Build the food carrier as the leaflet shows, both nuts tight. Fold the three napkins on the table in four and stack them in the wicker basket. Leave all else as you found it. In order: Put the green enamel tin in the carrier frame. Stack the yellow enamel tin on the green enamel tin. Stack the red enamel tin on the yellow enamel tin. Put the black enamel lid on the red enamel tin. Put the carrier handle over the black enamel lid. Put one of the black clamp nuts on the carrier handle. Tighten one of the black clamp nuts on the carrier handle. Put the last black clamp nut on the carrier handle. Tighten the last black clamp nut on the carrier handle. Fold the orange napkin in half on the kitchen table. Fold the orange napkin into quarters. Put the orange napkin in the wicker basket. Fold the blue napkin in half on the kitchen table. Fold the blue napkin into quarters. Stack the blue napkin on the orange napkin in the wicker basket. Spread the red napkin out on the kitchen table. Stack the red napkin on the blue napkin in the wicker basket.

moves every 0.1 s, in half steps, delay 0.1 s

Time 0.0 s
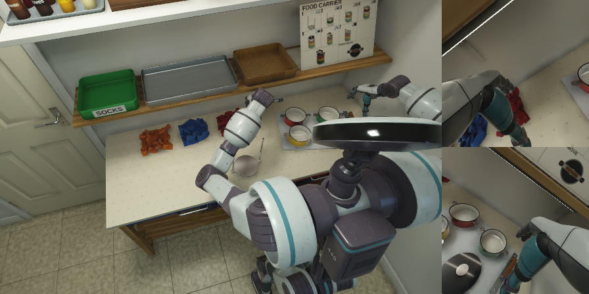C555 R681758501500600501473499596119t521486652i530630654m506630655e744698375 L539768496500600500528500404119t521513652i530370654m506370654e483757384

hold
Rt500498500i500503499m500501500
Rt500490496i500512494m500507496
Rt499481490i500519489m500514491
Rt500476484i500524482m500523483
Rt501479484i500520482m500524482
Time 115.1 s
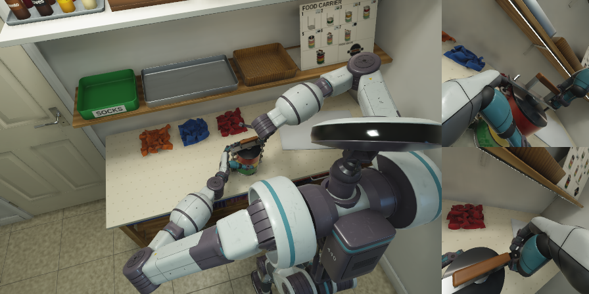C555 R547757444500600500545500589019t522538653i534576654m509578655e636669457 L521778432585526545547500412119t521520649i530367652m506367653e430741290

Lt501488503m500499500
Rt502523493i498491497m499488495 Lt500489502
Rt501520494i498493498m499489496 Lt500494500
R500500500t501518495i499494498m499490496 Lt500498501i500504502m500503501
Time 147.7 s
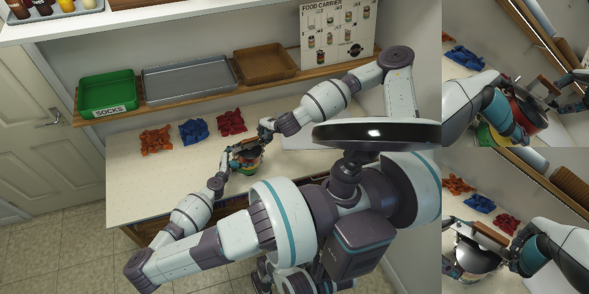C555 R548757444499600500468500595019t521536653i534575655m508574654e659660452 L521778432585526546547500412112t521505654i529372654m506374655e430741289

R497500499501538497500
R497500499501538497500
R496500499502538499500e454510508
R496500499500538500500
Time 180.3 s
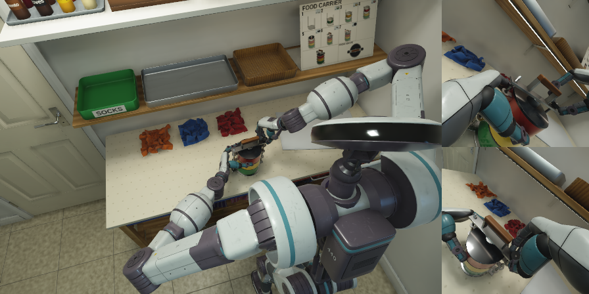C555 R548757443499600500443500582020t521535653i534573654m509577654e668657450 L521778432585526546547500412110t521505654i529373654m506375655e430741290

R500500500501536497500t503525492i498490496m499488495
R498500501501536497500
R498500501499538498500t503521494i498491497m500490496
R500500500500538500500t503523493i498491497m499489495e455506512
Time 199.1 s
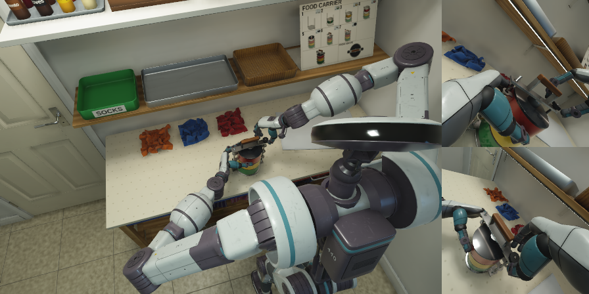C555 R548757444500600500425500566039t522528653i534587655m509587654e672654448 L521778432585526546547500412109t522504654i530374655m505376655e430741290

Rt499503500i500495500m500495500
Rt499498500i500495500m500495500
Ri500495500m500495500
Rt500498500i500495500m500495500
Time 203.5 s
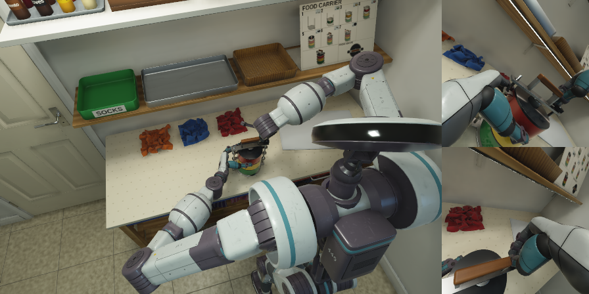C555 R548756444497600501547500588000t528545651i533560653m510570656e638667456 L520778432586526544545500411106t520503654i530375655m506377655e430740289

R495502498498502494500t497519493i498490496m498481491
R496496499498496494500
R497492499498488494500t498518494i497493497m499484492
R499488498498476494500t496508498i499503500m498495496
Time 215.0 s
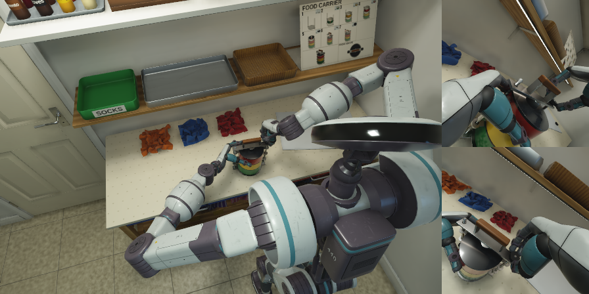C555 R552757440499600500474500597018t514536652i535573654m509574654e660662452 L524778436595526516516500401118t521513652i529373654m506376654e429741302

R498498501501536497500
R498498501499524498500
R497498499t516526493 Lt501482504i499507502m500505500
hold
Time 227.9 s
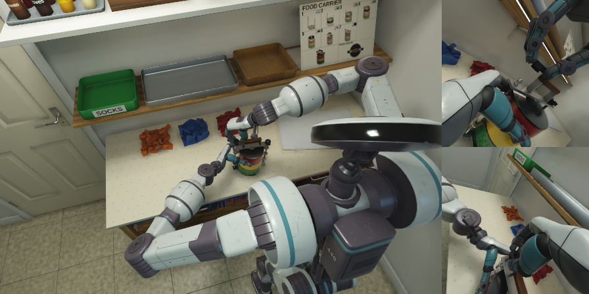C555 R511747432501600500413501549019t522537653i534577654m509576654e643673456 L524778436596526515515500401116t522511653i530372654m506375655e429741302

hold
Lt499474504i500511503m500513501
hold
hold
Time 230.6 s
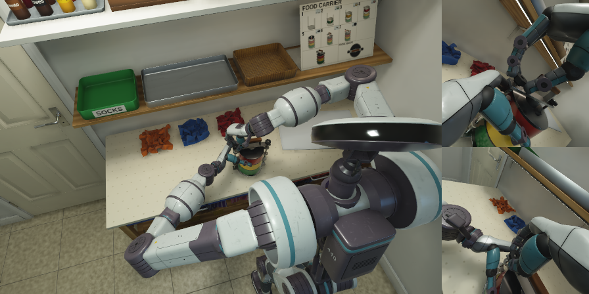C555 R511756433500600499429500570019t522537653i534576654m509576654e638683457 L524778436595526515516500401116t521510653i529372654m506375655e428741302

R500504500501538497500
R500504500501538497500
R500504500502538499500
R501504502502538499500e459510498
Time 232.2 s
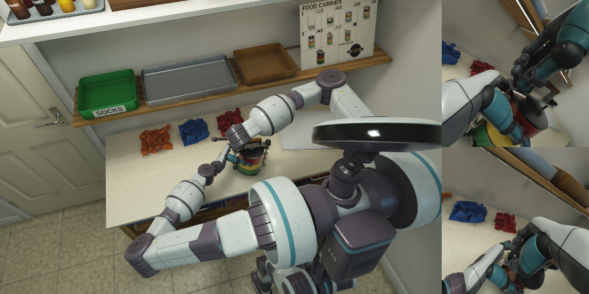C555 R511756433500600500515500599019t521537653i534576654m509576654e609686454 L524778436596526515515500401116t521510653i529372654m506375655e429741302

hold
Rt502512497i499494499m499495498
Rt501504499i500498499m500498499
Rt500499500i500501500m500501500
hold
Rt500499500i500501500m500501500
Ri500501500m500501500
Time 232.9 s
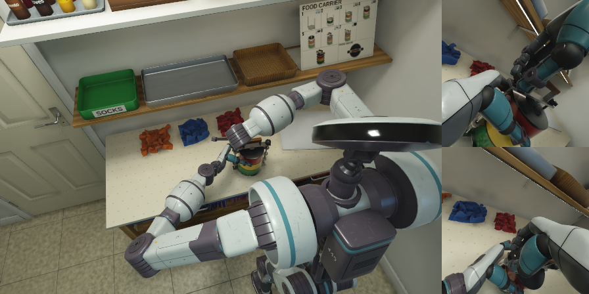C555 R511756433500600500516500599022t521535653i534577654m509577654e609686454 L524778436595526515515500401116t521510653i529372654m506375655e429741302

Rt500498500i500503500m500503500
Rt500494500i500508500m500509500 Lt500476504
Rt500490500i499511500m500511500
Rt500493500i500508500
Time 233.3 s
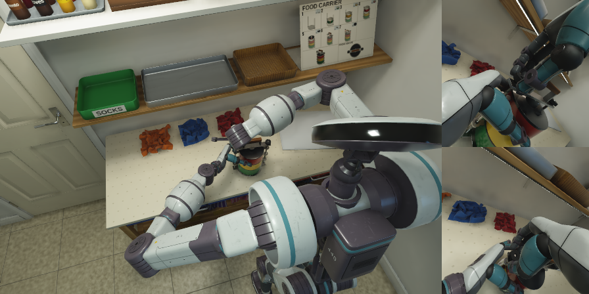C555 R511757433500600500516500599028t521533653i534581654m509581654e609686454 L524778436595526515515500401116t521510653i529372654m506375655e429741302

Rt500498500m500504500
hold
R500500500500498500500
R500500500500484500500
R500498500500468500500e526476508
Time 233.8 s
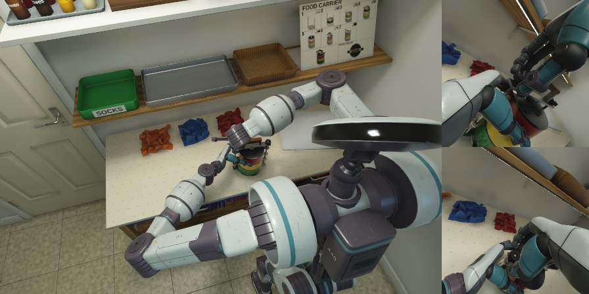C555 R511756433500600500516500599042t521527653i534589654m509589654e609686454 L524778436595526515515500401116t521510653i529372654m506375655e429741302

R502498499500444500500
R501498502498424501500e576464511
R503500501498414501500
R503498501499412503500e595470504
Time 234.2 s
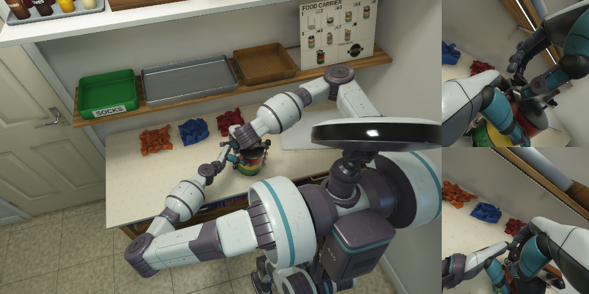C555 R511757433501600500478500597042t521527653i534589654m509589654e618680456 L524778436595526515515500401116t521510653i529372654m506375655e428741302

R502500499497412503500
R500496500497416503500e585474499
R502500499497432503500
R500498500498454505500
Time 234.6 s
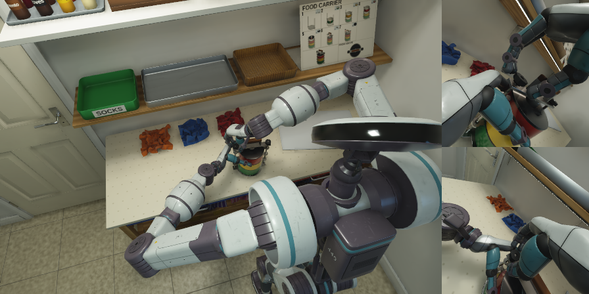C555 R511757432502600501424501565042t521527653i534589654m509589654e635674457 L524778436595526515515500401116t521510653i529372654m506375655e428741302

R500498500497476503500
hold
hold
Rt500503500i500499500m500498500
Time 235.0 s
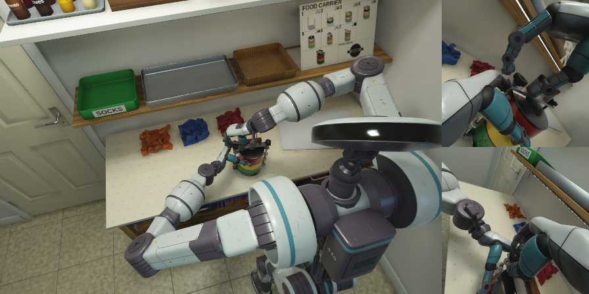C555 R511756432500600500412500547042t521527653i534589654m509589654e641673457 L524778436595526515515500401116t521510653i529372654m506375655e428741302

Rt500506500i500496500m500495500
hold
Rt500505500i500496500m500495500
Rt500504500i500496500m500495500
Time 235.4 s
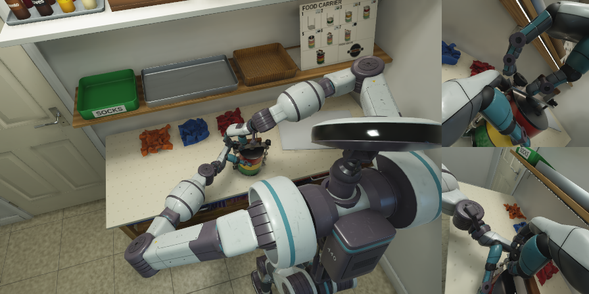C555 R511756432500600500412500548032t522532653i534585654m509585654e641673457 L524778436595526515515500401116t521510653i529372654m506375655e428741302

Rt500504500i500496500m500495500
Rt500504500i500496500m500495500
Rt500499500i500496500m500495500
Ri500496500m499500500
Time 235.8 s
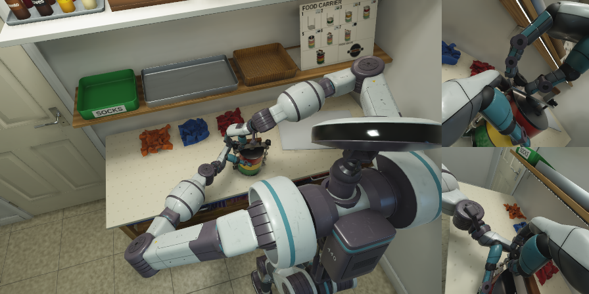C555 R511756432500600500412500548024t522535654i534580654m509579655e641673457 L524778436595526515515500401116t521510653i529372654m506375655e428741302

Ri500496501
Ri500496500m500501499
Rt500506499i499498499m500496499
Rt501514497i498495498m500492498
Rt501513497m500493498
R502500499500502500500t501514496i499494498m500493498 Lt501476504
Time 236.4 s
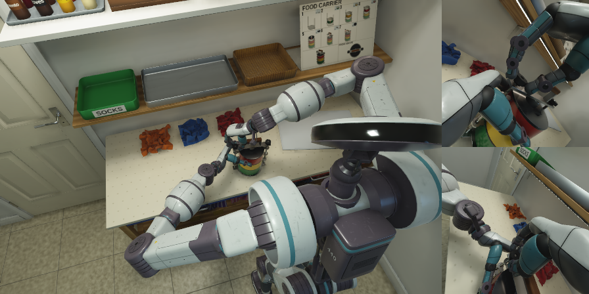C555 R511756432500600500412500548022t521536653i534578655m509578654e641673457 L524778436595526515515500401116t521510653i529372654m506375655e428741302

R501502502500514500500t501516495i499493497m500492497e489502500
R501502502500530500500t501517495i499492497
R500500500502538499500
R500500500502538499500
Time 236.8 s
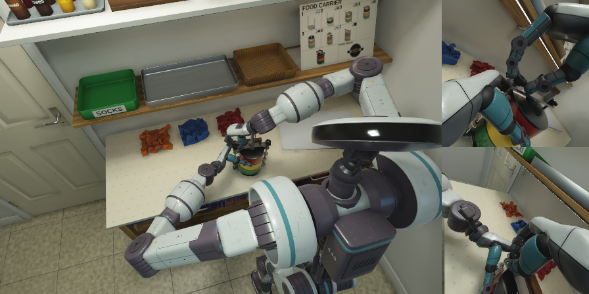C555 R511756432500600500416500554021t522537653i534578654m509578654e639674457 L524778436595526515515500401116t521510653i529372654m506375655e429741302

R500500500502536499500t501517495m499491496e465508502
R501500502500538500500t502520494i499491497m499490496
R501500502501538497500t501516496i499492498m499492497
R501500502501538497500e460506500
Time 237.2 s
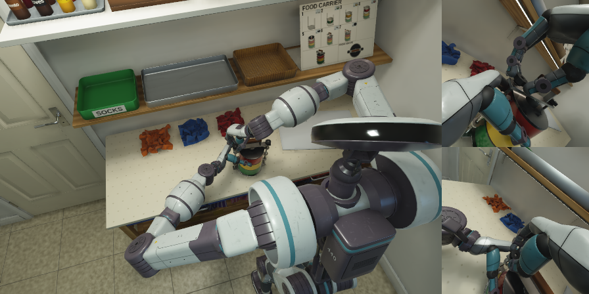C555 R511756432499600500434500575021t522537653i534578654m509577654e633677457 L524778436596526515515500401116t521510653i530372654m506375655e428741302

R500500500502538499500
R500500500502538499500
R500500500501536497500e457510498
R501500502499536498500
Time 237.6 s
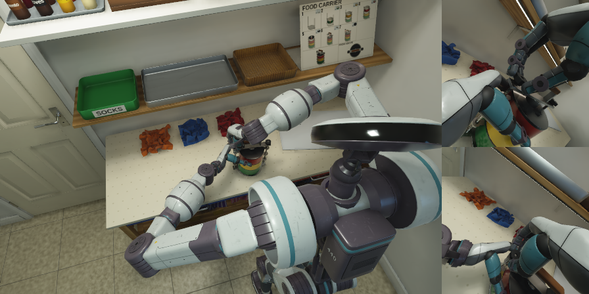C555 R511756432499600500460500592021t522537653i534577654m509577654e625679457 L524778436596526515515500401116t521510653i530373654m506375655e429741302

R500500500500538500500
R502500499502538499500e458512496
R502500499501538497500
R500500500501538497500e459510493
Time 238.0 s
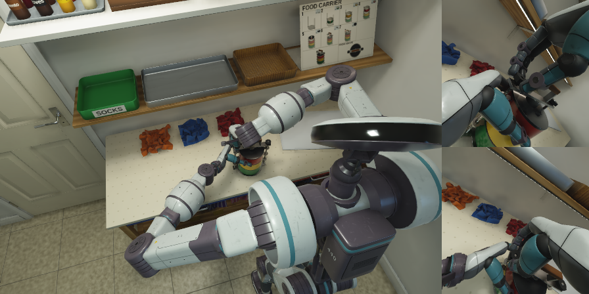C555 R511756433499600499484500599021t521537653i534577654m509577654e617682456 L524778436596526515515500401116t521510653i530373654m506375655e429741302

R500500500501538497500e457494494
R502500499501538497500e455474493
R502500499501536497500e455466493
R500500500500534500500t501518495m500491497e461464493
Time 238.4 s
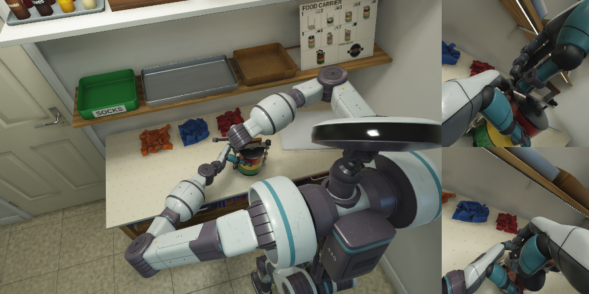C555 R511756433500600500512500599021t521537653i534577654m509577654e608682455 L524778436596526515515500401116t521510653i530373654m506375655e429741302

R501500502500522500500t501517495i499493498m500492497
hold
hold
Rt501514496i499495498m499493497
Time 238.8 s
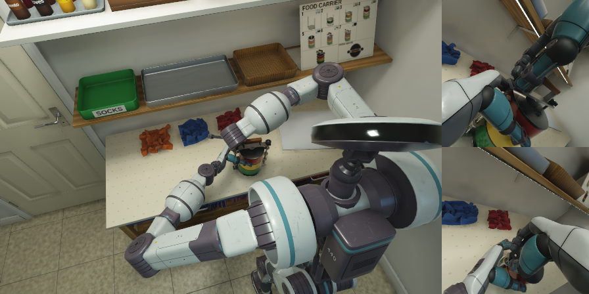C555 R511756433500600500531500595021t521537653i534577654m509577654e603677454 L524778436596526515515500401116t521510653i530373654m506375655e429741302

R502500499t500505499i499498499m500498499
Rt500499500i500501500m500501500
hold
Rt500499500i500501500m500501500
Ri500501500m500501500
Rt500497500i500503500m500503500
Rt500493500i500508500m500507500
Rt500491500i500509500m500509500
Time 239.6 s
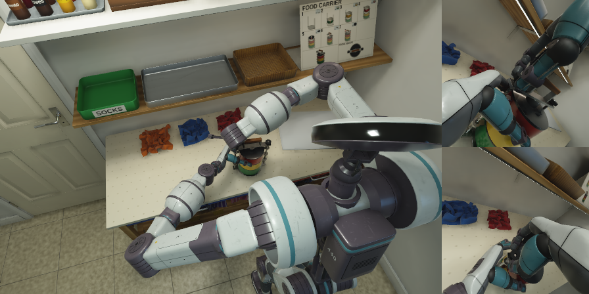C555 R511756433500600500531500595026t521534653i534580654m509580654e603677454 L524778436595526515515500401116t521510653i530373654m506375655e429741302

Rt500495500
hold
hold
R500500500500498500500i499500500
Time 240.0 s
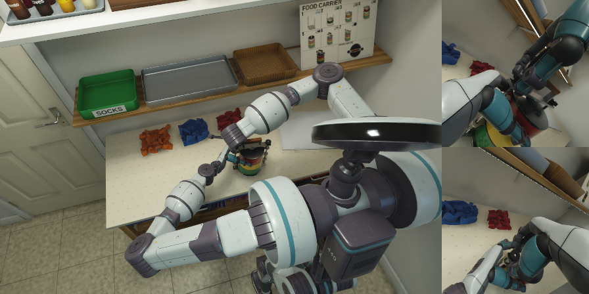C555 R511756433500600500531500595042t521527653i534588654m509589654e603677454 L524778436595526515515500401116t521510653i530373654m506375655e429741302

R500500500500486500500
R500500500500466500500e523476505
R501498502500438500500
R501498502498414501500e579458512
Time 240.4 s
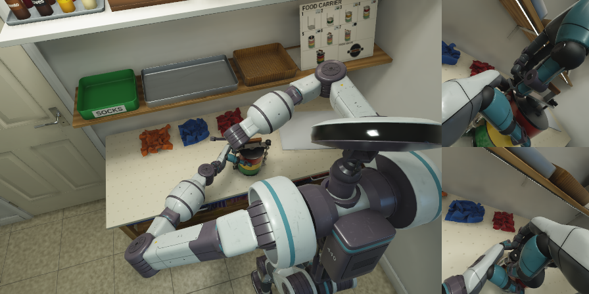C555 R511757433500600500520500598042t521527653i533588654m509589654e605675454 L524778436596526515515500401116t521510653i530373654m506375655e429741302

R502500499499402503500
R504498499499398503500e607468508
R504500499497396503500e610470503
R500498500497402503500
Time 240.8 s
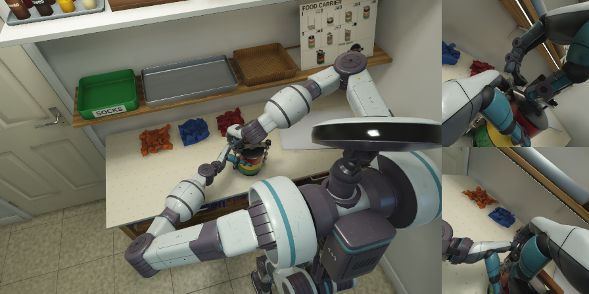C555 R511757433501600501454500589042t521527653i533588654m509589654e622667456 L524778436595526515515500401116t521510653i530373654m506375655e429741302

R502498499497424503500e571480498
R502496499498450505500
R500498500497474503500
hold
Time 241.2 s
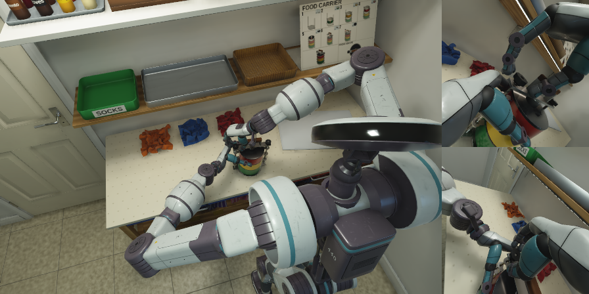C555 R512756432500600501413500549042t521527653i533588654m509589654e637662456 L524778436595526515515500401116t521510653i530373654m506375655e428741302

hold
Rt500502500m500498500
Rt500505500i500496500m500495500
Rt500505500
Rt500505500m500495500
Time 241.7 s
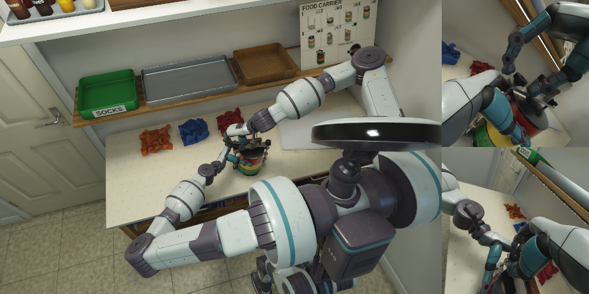C555 R511756432500600500412500547041t521528653i533588654m509588654e638662456 L524778436595526515515500401116t521510653i530373654m506375655e429741302

Rt500504500i500496500m500495500
Rt500504500i500496500m500495500
Rt500504500m500495500
Rt500504500i500496500m500495500
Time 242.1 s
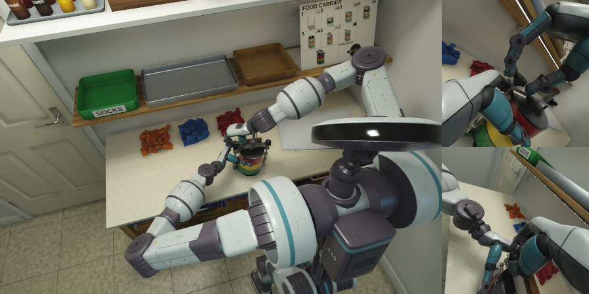C555 R511756432500600500412500547028t521534653i533582654m509581654e638662456 L524778436595526515515500401116t521510653i530373654m506375655e429741302

Rt500501500i500496500m500500499
Rt500499500m500501500
Ri500496500
Rt500501500i500501500
Rt501510498i500497499m500495498
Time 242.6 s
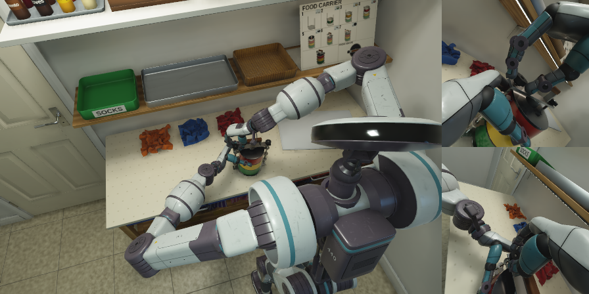C555 R511756432500600500412500547025t521535653i533578654m509581655e638662456 L524778436596526515515500401116t521510653i530373654m506375655e429741302

Rt501516496i499494498m499492497
R500500500500502500500t501512497i499495499m499494498
R500500500500516500500t501513496i499494498m499493497
R500500500500530500500t501516496i499493498m500492497
R500500500502538499500t501517495e473512501
R500500500502540499500t501518495i499492498m500491497
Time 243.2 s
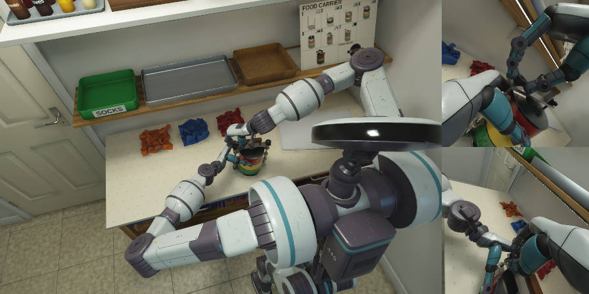C555 R511756432500600499418500557020t522538653i533577654m509579654e637664456 L524778436595526515515500401116t521510653i530373654m506375655e429741302

R500500500502538499500t501519494
R501500502500538500500t502520494i499491497m499489496e462508501 L500502500
R501500502501540497500t502522493i498490497
R501500502501540497500
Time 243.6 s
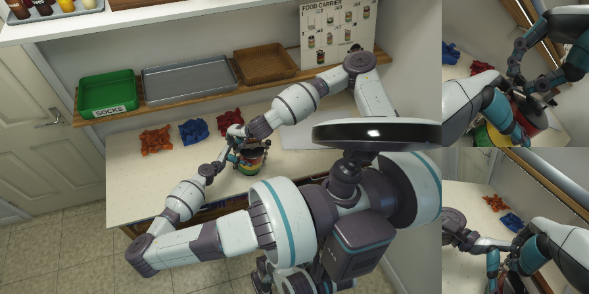C555 R511756432499600500434500575020t521538653i534576654m509579654e630667456 L524778436596526515515500401116t521510653i530373654m506375655e429741302

R500500500502538499500t502523493m499489496 L500500500
R501500502502538499500e459506498 Lt499476504
R501500502501538497500i499489496m500488495
R501500502501538497500t502524492
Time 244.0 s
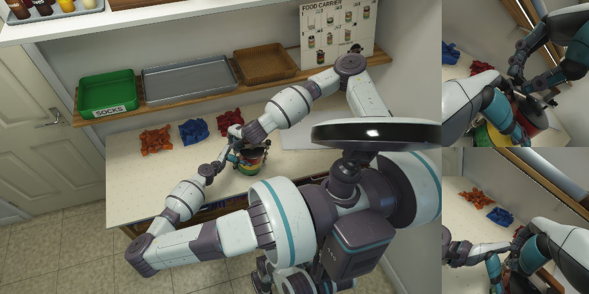C555 R511756432499600500458500591019t522538653i533576654m508579654e622669456 L524778436596526515515500401116t522510653i530373654m506375655e429741302

R500500500499538498500i498489496e458512496
R502500499500538500500t502525492
R502500499502538499500
R502500499501538497500
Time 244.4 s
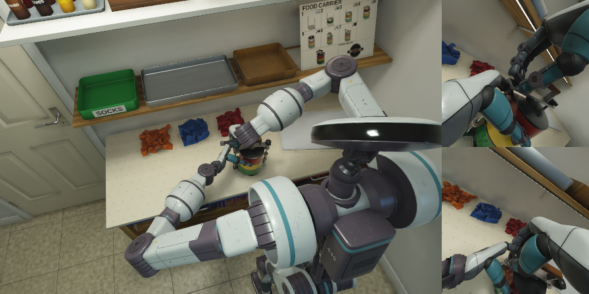C555 R511756433499600499486501599019t521538653i534576654m509579654e614672456 L524778436596526515515500401116t521510653i530373654m506375655e429741302

R500500500501540497500e459512493
R500500500499540498500
R502500499499538498500e463502492
R502500499501536497500e462478490
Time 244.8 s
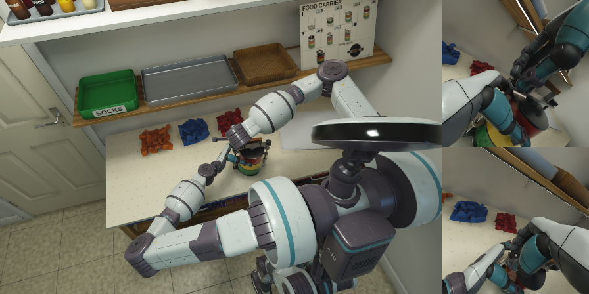C555 R511756433499600500518500598019t521538653i533576654m509579654e606675454 L524778436596526515515500401116t521511653i530373654m506376655e429741302

R502498499502522499500
Re490484497
hold
hold
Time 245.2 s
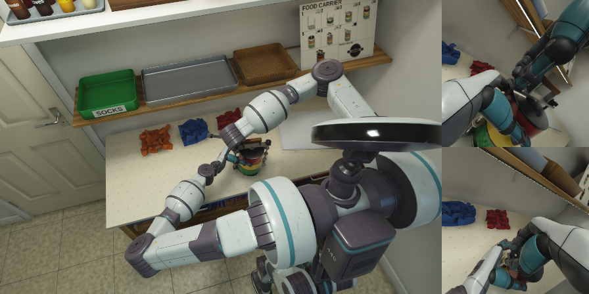C555 R511756433500600500535500594019t521538653i533576654m509579654e601673453 L524778436596526515515500401116t522511653i530373654m506376655e429741302

Rt502519494i499492497m499491496
Rt501506498i500497499m500497499
Rt500499500i500501500m500501500
hold
Ri499501500m500501500
Rt499500500i500501500m500501500
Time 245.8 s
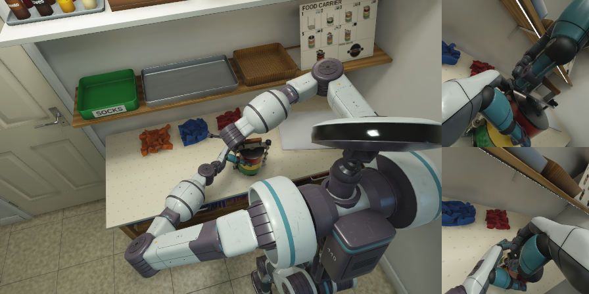C555 R511756433500600500535500594023t522536653i534578654m509580655e601672453 L524778436595526515515500401116t521511653i530373654m506376655e429741302

R500500500t500498500i500503500m500503500
Rt500493500i500508500m500506500
Rt500490499i500511500m500508500
Rt500493500i500508501m500506500
Rt500497500i500503500
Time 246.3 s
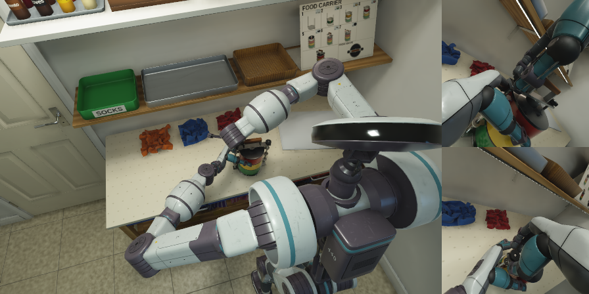C555 R511756433500600500534500594039t522528653i534587654m509587655e601672453 L524778436595526515515500401116t521511653i530373654m506376655e429741302

hold
R500500500500498500500
R500500500500486500500
R500500500500466500500
R500498500500436500500e550468510
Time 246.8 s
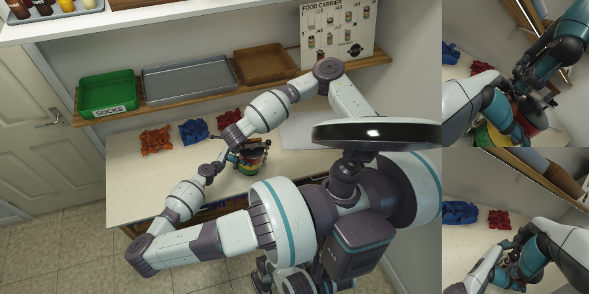C555 R511756433500600500527500596042t521527653i534588654m509589655e602672453 L524778436596526515515500401116t521511653i530373654m506376655e429741302

R503500501498412501500e579458512
R503500501498398501500
R503500501499394503500e609468508
R502498499497394503500
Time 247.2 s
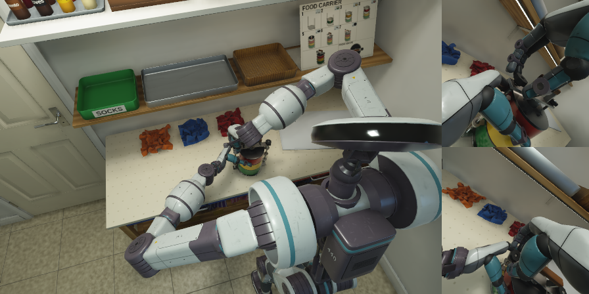C555 R511757433501600500464500593042t521527653i534588654m509589655e615665455 L524778436595526515515500401116t521511653i530373654m506376655e429741302

R502498499497400503500e600472500
R503500501497422503500
R502498499498450505500
R500498500497476503500
